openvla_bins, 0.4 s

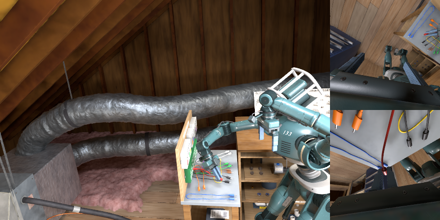R 322 400 1653, 47 88 -8, 68 -30 66, 12. L 461 146 1248, 11 94 32, -14 -31 94, 110. Base. Camera 1038, -11 -94 -32

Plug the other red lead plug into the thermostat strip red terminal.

129 112 116 124 69 115 0 128 128 128 128 128 128 255 128 128 128
